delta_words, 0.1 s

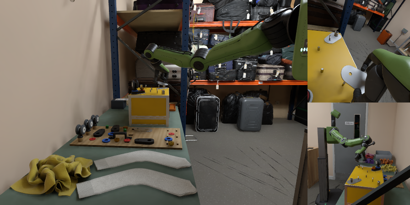R 38 127 1184, -10 99 11, 76 0 65, 30, tips 14 17 107, 16 79 108, 6 45 62, -11 43 55. Base. Camera 391, 0 20 98, 100 0 0

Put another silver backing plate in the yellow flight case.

R down 11 near 1 tipright 1 close 15t500504499i500494498m500500500r500500500
